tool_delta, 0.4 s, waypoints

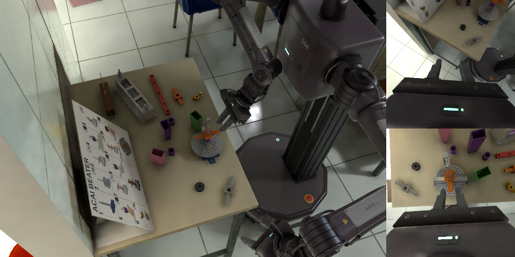R 107 1106 772, -48 86 -16, -32 -1 95, 24. L 171 1056 356, -46 77 45, 70 0 71, 44. Base. Camera 1240, 0 83 56, 100 0 0

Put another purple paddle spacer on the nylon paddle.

R536547473513500478519 L500500500500500500500 B500500500
